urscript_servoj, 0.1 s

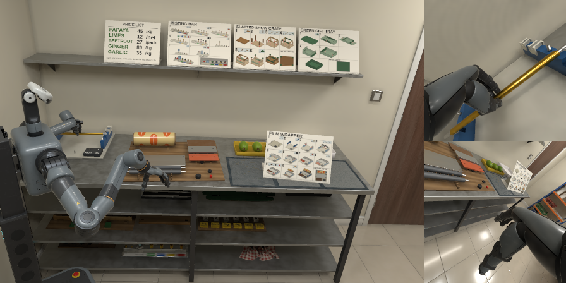R joints 1 65 1 138 48 -83 43, 490 -303 187, 0 0 -100, 100 -1 0, 96, tips 17 -13 122, 29 106 123, 6 107 125, -18 107 121. L joints -21 52 25 105 20 -68 53, 412 684 104, 9 14 -99, -54 -83 -17, 10, tips 17 -33 123, 25 -59 125, 6 -59 125, -13 -57 121. Torso joints 677. Base. Camera -168 -1588 1131, 56 71 -43, 80 -59 6
servoj([0.0218, 1.1401, 0.0131, 2.4065, 0.8423, -1.4455, 0.7537]) # right
rq_move(0) # right
set_thumb([0.017, -0.013, 0.122]) # right
set_index([0.029, 0.106, 0.123]) # right
set_middle([0.006, 0.107, 0.125]) # right
set_ring([-0.018, 0.107, 0.121]) # right
servoj([-0.3633, 0.8992, 0.4341, 1.8368, 0.3531, -1.1949, 0.9172]) # left
rq_move(229) # left
set_thumb([0.017, -0.033, 0.123]) # left
set_index([0.025, -0.059, 0.125]) # left
set_middle([0.006, -0.059, 0.125]) # left
set_ring([-0.013, -0.057, 0.121]) # left
set_torso([0.677])
set_base([0.000, 0.000, 0.0000])

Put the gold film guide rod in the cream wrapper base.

servoj([0.0186, 1.1398, 0.0159, 2.4073, 0.8421, -1.4444, 0.7524]) # right
servoj([-0.3631, 0.8921, 0.4250, 1.8345, 0.3409, -1.1880, 0.9230]) # left
rq_move(255) # left
set_thumb([0.021, -0.064, 0.109]) # left
set_index([0.024, -0.041, 0.117]) # left
set_middle([0.006, -0.051, 0.120]) # left
set_ring([-0.014, -0.051, 0.118]) # left
set_base([0.000, 0.000, -0.0003])
